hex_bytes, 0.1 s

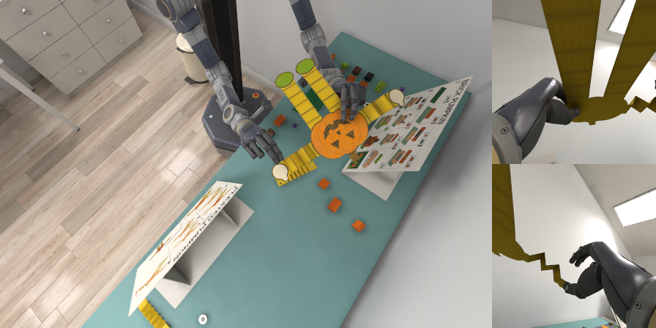R 61 620 265, 58 20 -79, -7 -95 -29, 42, tips 15 18 125, 24 75 126, 7 75 125, -10 41 64, -21 39 58. L 257 585 373, 0 10 -100, -10 99 10, 0, tips 14 -41 124, 25 -50 125, 5 -53 125, -9 -41 58, -20 -38 54. Base. Camera 920, -4 93 38, 100 4 0

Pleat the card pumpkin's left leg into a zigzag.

8217FF7618048337EA9098008008008008008008008008008017FB80D800800800800800800800800800FFF800800800800800800800800800800800800800800800800800800
